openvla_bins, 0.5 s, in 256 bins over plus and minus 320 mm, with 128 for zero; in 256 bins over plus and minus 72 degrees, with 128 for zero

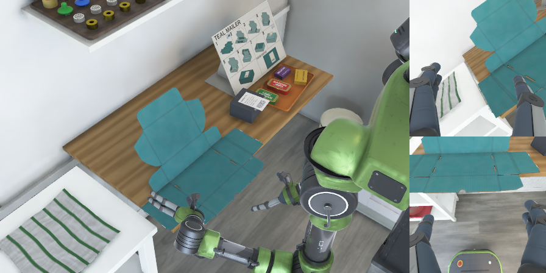R 224 199 1614, -60 6 80, 62 -59 51, 126, tips 0 -87 138, 12 86 139, -12 86 139. L -109 203 1476, -54 -40 74, 76 15 63, 126, tips 0 75 145, 12 -74 147, -12 -74 147. Base. Camera 2221, 0 -70 -71

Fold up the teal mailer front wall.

125 129 129 128 128 128 255 128 128 128 128 128 128 128 128 128 128 127 131 126 129 122 255 128 128 128 128 128 128 128 128 128 129 128 128
